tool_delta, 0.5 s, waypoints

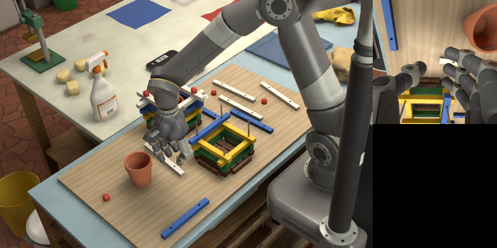R -132 1089 1154, -1 100 2, -70 -2 72, 28, tips 0 -27 176, 30 24 178, 0 25 178, -30 25 178. Base. Camera 1244, -6 64 77, 100 9 0

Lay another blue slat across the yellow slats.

R582381581502501500500t500500500i500500500m500500500r500500500 B500500500
